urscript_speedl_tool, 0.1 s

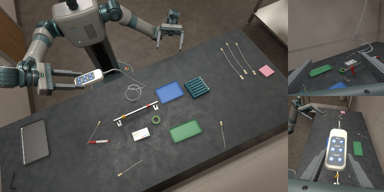R -347 663 392, 73 63 25, 33 0 -95, 55. L 70 897 737, -17 7 -98, -99 -5 16, 128. Base. Camera 1194, -9 90 42, 100 10 0

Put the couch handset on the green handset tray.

speedl(in_tool([-0.003, -0.006, -0.008, 0.00, 0.00, 0.00]), a=5) # right
rq_move(172) # right
speedl(in_tool([0.005, 0.009, -0.002, 0.00, 0.00, 0.00]), a=5) # left
rq_move(0) # left
set_base([0.013, 0.018, 0.02])
